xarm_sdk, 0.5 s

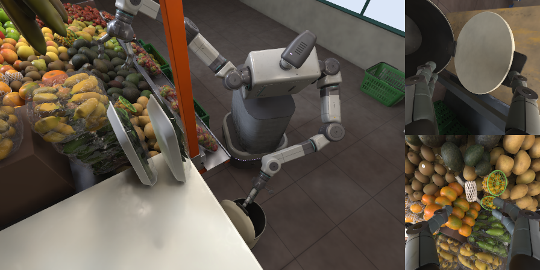R 323 -779 1193, 37 -47 -80, 27 88 -39, 74, tips 0 -46 146, 12 45 146, -12 45 146. L 703 -269 540, 54 -61 -57, 44 -37 82, 126, tips 0 77 144, 12 -74 147, -12 -74 147. Camera 1115 -508 1674, -62 4 -79, 12 99 -4
right.set_servo_cartesian([323.3, -779.0, 1193.5, -153.7, 27.2, 175.6])
right.set_gripper_position(496)
right.move_thumb(0.0, -46.0, 145.7)
right.move_index(11.5, 44.7, 146.4)
right.move_middle(-11.5, 44.7, 146.4)
left.set_servo_cartesian([703.0, -269.1, 540.2, 125.2, 4.0, 44.3])
left.set_gripper_position(850)
left.move_thumb(0.0, 76.5, 144.4)
left.move_index(11.5, -74.0, 146.5)
left.move_middle(-11.5, -74.0, 146.5)

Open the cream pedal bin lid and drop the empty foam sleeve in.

right.set_servo_cartesian([323.4, -779.0, 1193.4, -153.7, 27.3, 175.6])
right.set_gripper_position(497)
right.move_thumb(0.0, -46.0, 145.0)
right.move_index(11.5, 45.1, 146.4)
right.move_middle(-11.5, 45.1, 146.4)
left.set_servo_cartesian([746.1, -333.5, 554.7, 127.1, 3.2, 42.8])
left.move_thumb(0.0, 75.4, 145.7)
